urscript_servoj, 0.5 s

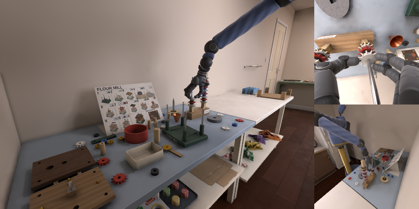R joints 70 128 -109 109 -37 -9 51, 150 -942 154, 20 -25 -95, 94 31 12, 35, tips 0 -29 159, 15 29 160, -15 26 159. Torso joints 798. Base. Camera 608 9 376, -19 -95 -25, -98 20 -1
servoj([1.2251, 2.2343, -1.8950, 1.9064, -0.6508, -0.1593, 0.8899])
rq_move(197)
set_thumb([0.000, -0.029, 0.159])
set_index([0.015, 0.029, 0.160])
set_middle([-0.015, 0.026, 0.159])
set_torso([0.798])
set_base([0.000, 0.000, 0.0000])

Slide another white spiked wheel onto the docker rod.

servoj([1.2262, 2.2313, -1.9010, 1.9051, -0.6457, -0.1619, 0.8895])
rq_move(188)
set_thumb([0.000, -0.033, 0.159])
set_index([0.015, 0.032, 0.160])
set_middle([-0.015, 0.029, 0.159])
set_base([0.000, 0.000, -0.0005])
